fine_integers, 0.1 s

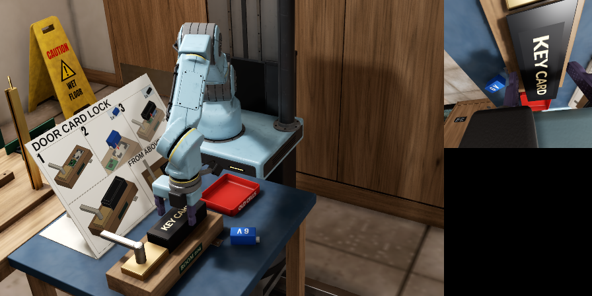R 633 279 868, -1 0 -100, 1 -100 0, 72. Camera 1418 889 1626, -72 -47 -51, -51 86 -6
63323,27944,86839,-31367,-129,118,7199

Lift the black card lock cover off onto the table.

63310,27654,85239,-31363,-108,87,7199
